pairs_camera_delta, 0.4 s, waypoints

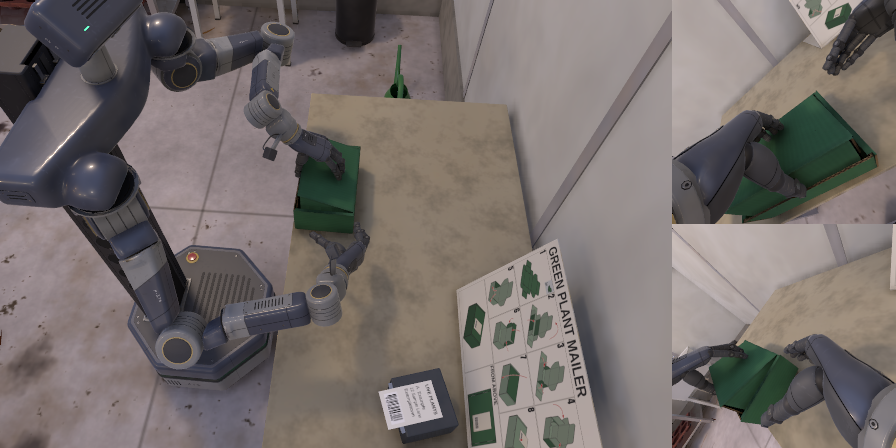R 1 18 1189, -39 -55 74, 92 -17 36, 96, tips 15 -11 123, 21 103 125, 4 104 125, -12 105 122, -28 102 104. L -47 -130 1296, 5 56 83, -99 -6 10, 93, tips 16 6 125, 20 -102 125, 4 -102 124, -13 -95 122, -27 -96 107. Base. Camera 1119, 1 -55 -83

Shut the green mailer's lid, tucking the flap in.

R: position x=-11 y=+6 z=-32 rotation rx=+0.1 ry=-0.2 rz=-0.2 thumb thumb_x=+0 thumb_y=+0 thumb_z=+0 index index_x=+0 index_y=+1 index_z=+0 middle middle_x=+0 middle_y=+0 middle_z=+0 ring ring_x=+0 ring_y=+0 ring_z=+0 little little_x=-1 little_y=+1 little_z=+0 | L: position x=-4 y=+3 z=+5 rotation rx=-0.1 ry=-2.3 rz=+1.2 grip=+3 thumb thumb_x=-1 thumb_y=+8 thumb_z=-2 index index_x=+2 index_y=-4 index_z=-1 middle middle_x=+1 middle_y=-9 middle_z=+1 ring ring_x=+0 ring_y=-12 ring_z=+0 little little_x=-1 little_y=-9 little_z=-4 | base forward=+0 left=+0 turn_left=+0.0
